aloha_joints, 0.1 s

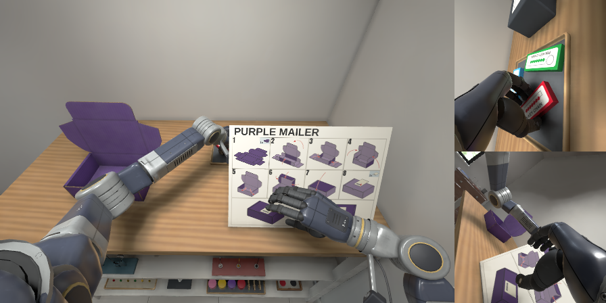R joints 97 30 -97 120 103 -62 -75, 368 -60 143, 37 65 -66, 2 70 71, 60, tips 15 10 124, 21 85 126, 4 85 125, -12 86 121, -27 87 109. L joints 26 62 -70 64 43 -51 -14, 686 137 20, 29 25 -93, -73 68 -5, 40, tips 14 -21 124, 21 -75 125, 4 -76 125, -12 -71 122, -28 -73 109. Torso joints 529. Base. Head 12 44. Camera 112 16 575, 70 15 -69, 21 -98 0
[0.462, 1.076, -1.216, 1.121, 0.753, -0.886, -0.246, 0.42, 0.014, -0.021, 0.124, 0.021, -0.075, 0.125, 0.004, -0.076, 0.125, -0.012, -0.071, 0.122, -0.028, -0.073, 0.109, 1.687, 0.529, -1.689, 2.103, 1.793, -1.084, -1.307, 0.63, 0.015, 0.010, 0.124, 0.021, 0.085, 0.126, 0.004, 0.085, 0.125, -0.012, 0.086, 0.121, -0.027, 0.087, 0.109, 0.529, 0.000, 0.000, 0.000, 0.209, 0.766]

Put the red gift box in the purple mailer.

[0.462, 1.076, -1.216, 1.118, 0.756, -0.887, -0.248, 0.26, 0.016, -0.037, 0.121, 0.021, -0.064, 0.123, 0.004, -0.072, 0.124, -0.012, -0.071, 0.122, -0.027, -0.072, 0.109, 1.683, 0.529, -1.686, 2.102, 1.793, -1.083, -1.306, 0.62, 0.015, 0.009, 0.124, 0.021, 0.085, 0.126, 0.004, 0.085, 0.125, -0.012, 0.086, 0.121, -0.027, 0.087, 0.109, 0.529, 0.000, 0.000, 0.000, 0.208, 0.766]
